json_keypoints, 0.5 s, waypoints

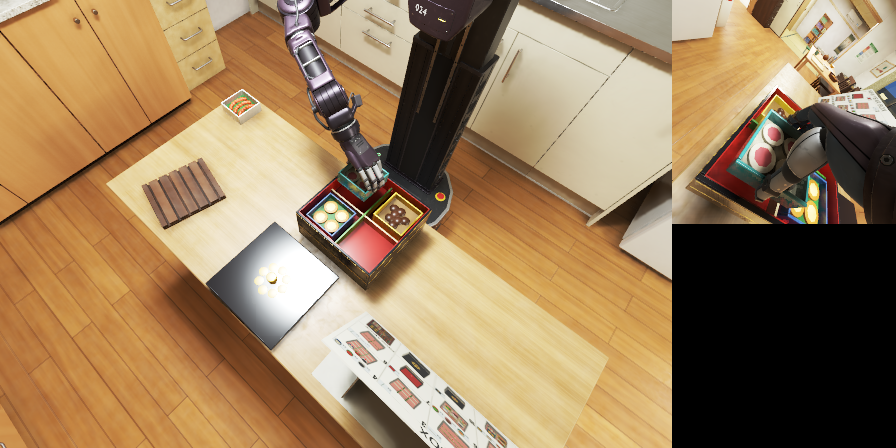R 493 111 157, 0 5 -100, 3 100 5, 81, tips 12 -12 103, 18 91 104, 3 89 105, -11 89 102, -24 84 88. Base. Camera 936 394 879, -35 -30 -89, -67 75 2
{"arm": {"points": [492.5, 104.7, 276.5, 491.0, 60.8, 154.0, 494.5, 161.2, 159.3], "thumb": [12.1, -11.5, 102.8], "index": [18.3, 90.9, 103.6], "middle": [3.1, 88.6, 105.2], "ring": [-10.6, 88.9, 101.9], "little": [-23.8, 83.7, 87.8]}, "base": [0.0, 0.0, 0.000]}

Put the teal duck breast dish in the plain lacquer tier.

{"arm": {"points": [496.7, 106.5, 258.6, 490.7, 69.7, 135.3, 494.2, 163.2, 142.9], "thumb": [11.6, 10.7, 106.9], "index": [17.7, 78.1, 107.3], "middle": [3.1, 82.0, 105.7], "ring": [-10.0, 84.7, 102.9], "little": [-23.8, 84.5, 87.6]}, "base": [0.2, -0.1, 0.000]}
